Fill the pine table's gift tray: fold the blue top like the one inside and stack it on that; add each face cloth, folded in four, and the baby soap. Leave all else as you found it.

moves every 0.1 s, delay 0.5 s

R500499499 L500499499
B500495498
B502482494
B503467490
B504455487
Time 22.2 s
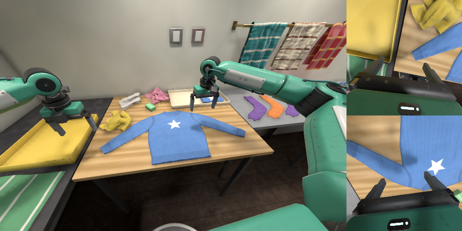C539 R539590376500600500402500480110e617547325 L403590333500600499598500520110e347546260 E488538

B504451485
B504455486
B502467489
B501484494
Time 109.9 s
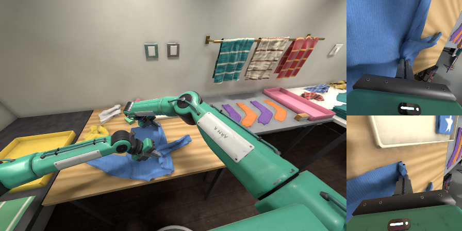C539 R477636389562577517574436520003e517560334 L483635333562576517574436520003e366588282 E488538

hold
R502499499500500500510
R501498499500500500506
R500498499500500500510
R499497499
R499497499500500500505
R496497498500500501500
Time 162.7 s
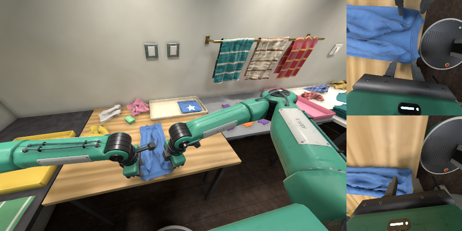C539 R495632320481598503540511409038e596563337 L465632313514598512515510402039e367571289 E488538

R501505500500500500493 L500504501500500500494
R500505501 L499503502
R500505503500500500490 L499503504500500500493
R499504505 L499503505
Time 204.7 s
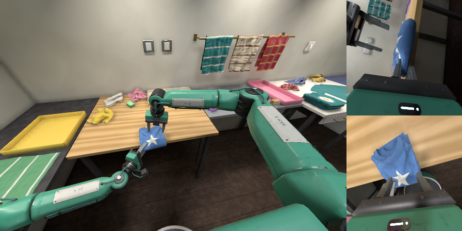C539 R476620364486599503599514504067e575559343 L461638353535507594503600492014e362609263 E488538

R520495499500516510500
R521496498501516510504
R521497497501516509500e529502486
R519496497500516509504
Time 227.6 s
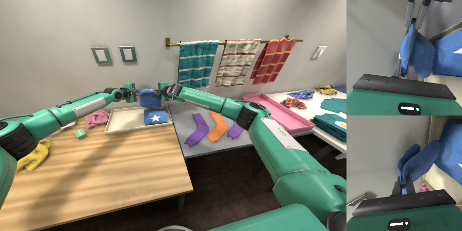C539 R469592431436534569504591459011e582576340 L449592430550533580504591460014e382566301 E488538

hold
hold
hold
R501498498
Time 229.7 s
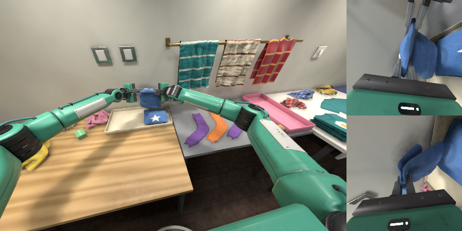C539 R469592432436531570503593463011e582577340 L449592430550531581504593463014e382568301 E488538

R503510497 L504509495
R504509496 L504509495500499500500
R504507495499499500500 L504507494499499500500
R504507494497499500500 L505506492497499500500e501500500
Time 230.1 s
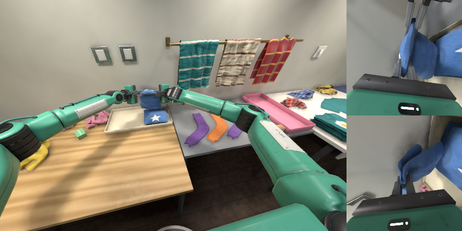C539 R470595431435531570504593463011e582578339 L450595430550531581504593463014e382567302 E488538

R505506493497499500500 L505506490497499499500
R505506491497499500500 L505506489497499499500
R505506490497499499500 L506506488497499500500
R505507490497499499500e505493500 L507506487497499500500
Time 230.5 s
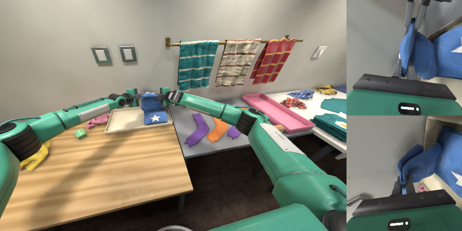C539 R471600430435531569504593463011e584581338 L451600429549531582504593463014e383567302 E488538

R505507489497499500500e505493500 L506507487497499500500e498506499
R504506489496499500500e505497499 L505507487496499499500
R504507489495499499500 L504508488496499499500
R504508489495499499500 L504508488495499499500
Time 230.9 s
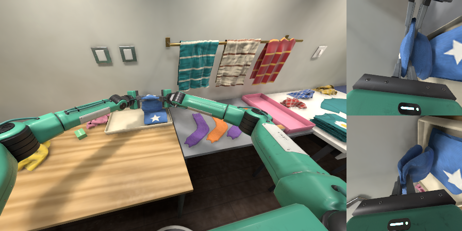C539 R473603428434534567505591458011e586581338 L453603426548534581505591458014e382567301 E488538

R503509489495499499500 L504509488494499499500
R503510488495499499500 L504509487494499500500
R504510489494499499500 L504510487495499500500
R504510489494499499500 L504510487495499499500
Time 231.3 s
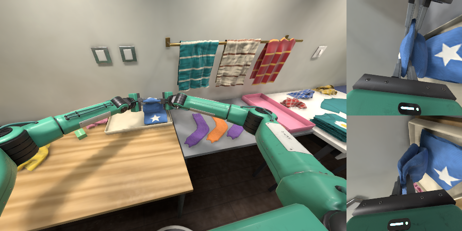C539 R475607423433539563506588453011e590579337 L455607421547539580507588453014e380570300 E488538

R503510489494499499500e501493501 L503511488494499499500
R502510489494499499500 L503510489494500499500
R503509490495499499500 L503510490495500499500
R503511490496500499500 L503511490495499499500
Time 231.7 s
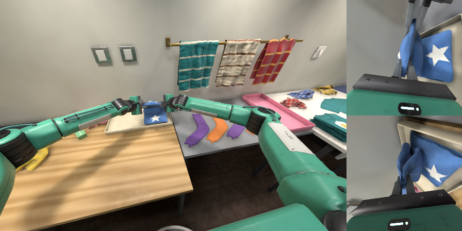C539 R476611419433544559508584446011e592578337 L457611417546545577508584446014e379571299 E488538

R502513491496500499500 L503512489495499499500
R501513491495499499500 L502512489495500499500
R501512490495499499500 L502512490495500499500
R502512490495500499500 L502512491495500499500
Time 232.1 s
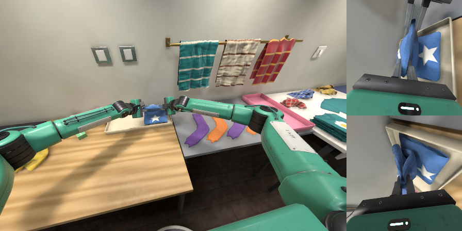C539 R477615415432550555510579440011e594576336 L458615413546550574510580440014e378572298 E488538

R502511491495500499500e498499501 L502511491495500499500
R501509493495499499500 L501510492495499499500
R501507494495499499500 L501508493495499499500
R501505495495500499500 L501505495496500500500
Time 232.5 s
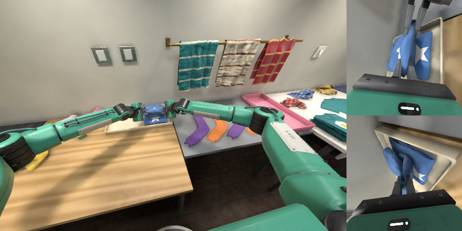C539 R478622411433555550512574434011e594577336 L459622408546555570512574434014e377574297 E488538

R500502497 L501502497497500500500
hold
hold
hold
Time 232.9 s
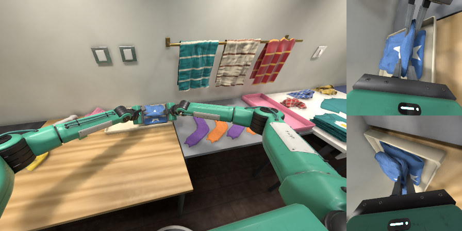C539 R479626409433559545513569429011e595577336 L459627405546559566514569429014e377575297 E488538

hold
hold
R500500499 L499500499
hold
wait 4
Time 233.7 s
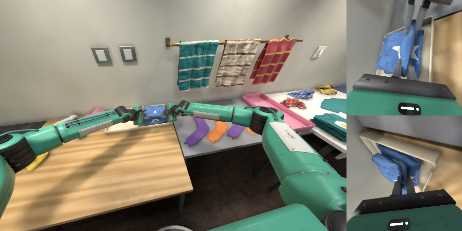C539 R479628408433561543513567427011e594577336 L460628405546561564514567427014e378575298 E488538

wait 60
R500499500500500500510 L500499500500500500508
R499498501500500500513 L500498501500500500510
R499497501 L500497502
R499496502500500500512 L500496502500500500512
R500495502 L500496501
R500495501 L499495500
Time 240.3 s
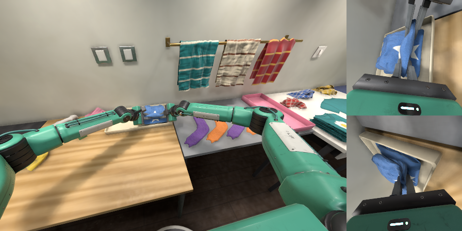C539 R479628408433561543513567427013e594577336 L459628405546561564514567427014e378575298 E488538

R501495499 L499494499e501496501
R503494497 L498494497e500495501
R505493495 L497493494
R507492494 L496491492500500500503
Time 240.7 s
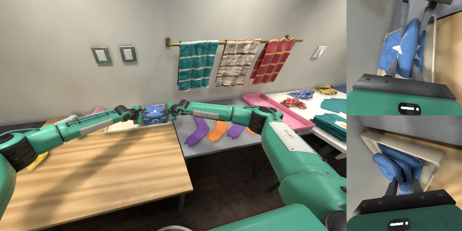C539 R478627409433561543513567427036e594577336 L459627406546561564514567427036e378575298 E488538

R508491493 L495490490
R510490492500500500503 L494490489
R511489492 L492490488
R512489491 L492489487
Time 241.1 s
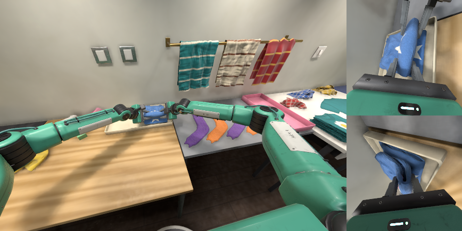C539 R479625409433561543513567427036e594576336 L458625406546561564514567427036e378573298 E488538

R512489491 L492489487
R512489491e511492496 L492489487
R511489491 L492489487
R512489491 L492489487
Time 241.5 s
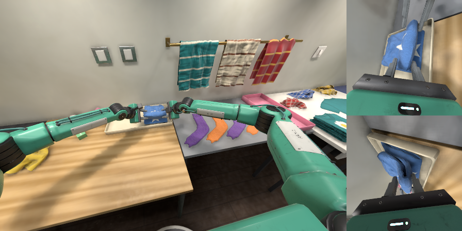C539 R483621406433561543513567427039e599575335 L456621402546561564514567427039e374571295 E488538

R512488491 L492489487
R513488491 L492488487
R513487490 L492486486
R513487490 L491486486
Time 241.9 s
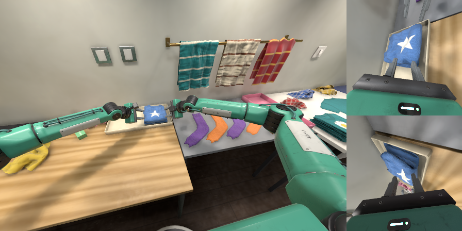C539 R488617403433561543513567427039e605572332 L452617397546561564514567427039e369568291 E488538

R510489492 L493489488
R508492494 L495493491
R504496496 L498496495
L499498498
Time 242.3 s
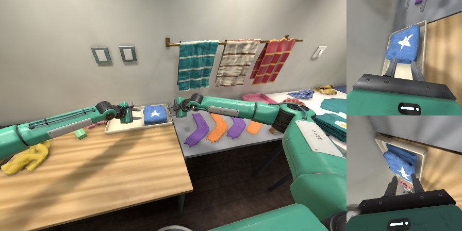C539 R493613400433561543513567427039e611569329 L449613392546561564514567427039e364566286 E488538

R500499499
hold
R500499498500499499500 L500499498500499500500
R503498495500496495500e497500502 L497498493496496501500e501492501
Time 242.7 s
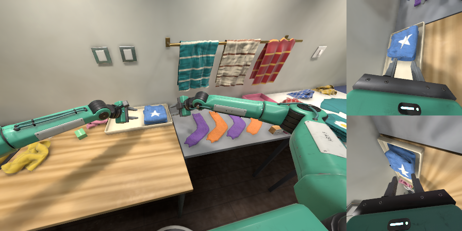C539 R498608397433561543513567427039e616567327 L445608387546561564514567427039e360564282 E488538

R506497491499492491500e498489502 L495497488491493502500
R509496487498490489500e500485501 L492495483489491502500
R512495484499490489500e501486500 L491496478489491502500
R513496481499490489500e504489498 L488496475489491502500
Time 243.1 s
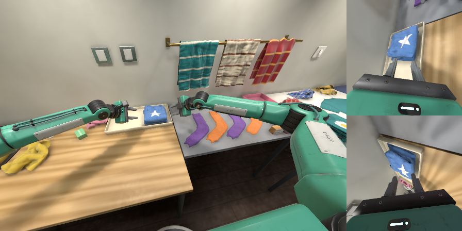C539 R498608397433561543514567427039e616567326 L445608387546561564514567427039e360564281 E488538

R515495479498490489500 L487495472489491502500
R516494476498491488500 L485495469489491502500
R518494475499491488500 L484494468489491503500
R518494474499490489500 L483494466488491503500
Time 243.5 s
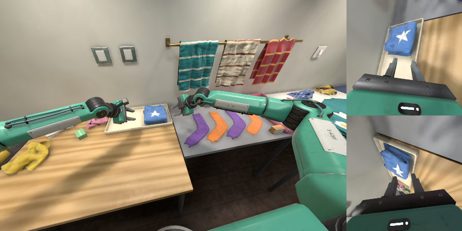C539 R501607393437570534531563428039e616563326 L442607382538570561521557421039e359560281 E488538

R519494473498490489500 L483494465488491502500
R520493473498490489500 L483493464489490502500
R519493473498490489500 L483493463489491502500e492490484
R519493473499491488500 L483494464489491502500e493490485
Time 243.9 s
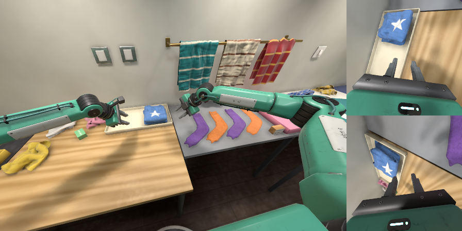C539 R508605383446581524551554433039e619558325 L436605369527580553531545416039e356555276 E488538

R519494473499491488500 L482494465488491502500e494493486
R518495474498490489500 L483494466488491502500e494493486
R518495476498490489500 L484495468489491502500
R517494478498490489500 L485495470489491503500
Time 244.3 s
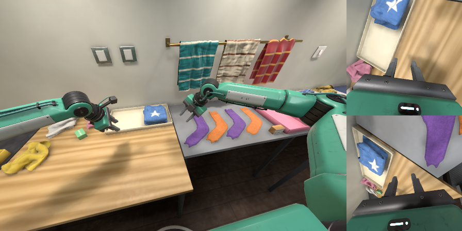C539 R515603373456588516567544440039e623555321 L429603356518588543540533415039e351551269 E488538

R515495479498490488500 L487495472488491503500
R513496482498490488500 L489495476488491502500
R511496484499491489500 L490496479489490502500
R509496488499491489500e492489505 L492497484489490502500
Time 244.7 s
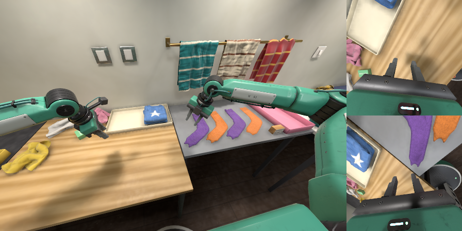C539 R524600361472596508583529452039e626551319 L421600340509596528553519417039e348547262 E488538

R506497490498491489500 L495498488489492502500
R503498495499494493500 L498499493493495501500
R501500498
hold
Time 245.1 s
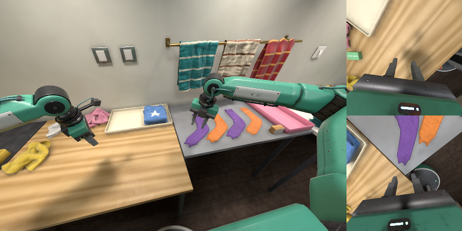C539 R530599353486599503592514463039e625547319 L415599330504599514562509422039e346545258 E488538

hold
hold
L500499500 B500505500
B501514501
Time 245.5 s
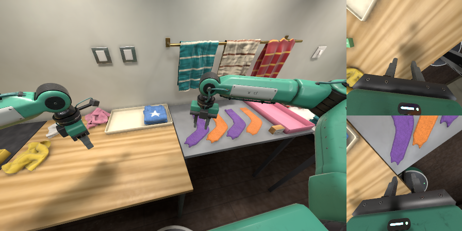C539 R533598349500600500597500475039e622544321 L413598324500600500571500430039e347544258 E488538

B501524501
B502533502
B502542502
B503549503
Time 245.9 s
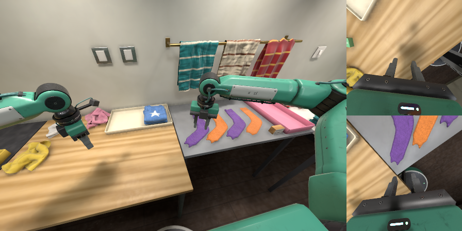C539 R533598349500600500597500475039e622544321 L413598324500600500571500430039e347544259 E488538

B503555503
B503561504
B503565504
B504567504
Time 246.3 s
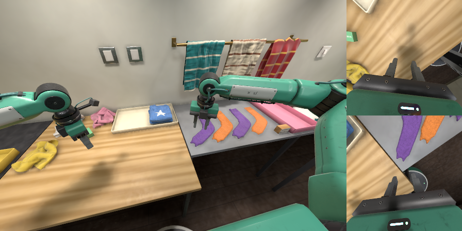C539 R532598349500600500597500474039e624544321 L412598324500600500571500430039e349544259 E488538

B504568504
B503568504
B503565503
B503562503
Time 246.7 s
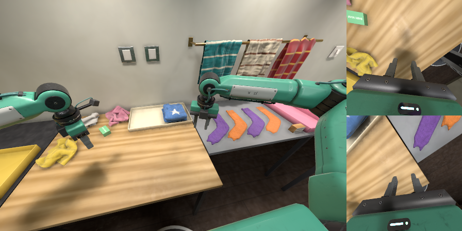C539 R533598349500600500597500474039e625544321 L413598324500600500571500430039e350544259 E488538

B503557504
B503551503
B503543502
B502535502
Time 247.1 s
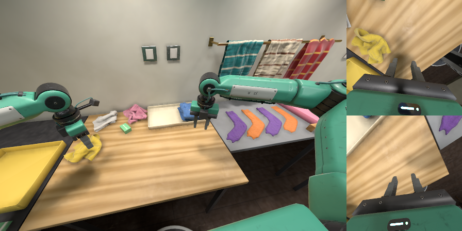C539 R533598349500600500597500474039e626544321 L413598324500600500571500429039e351544259 E488538

B501527502
B501517501
B500507501
hold
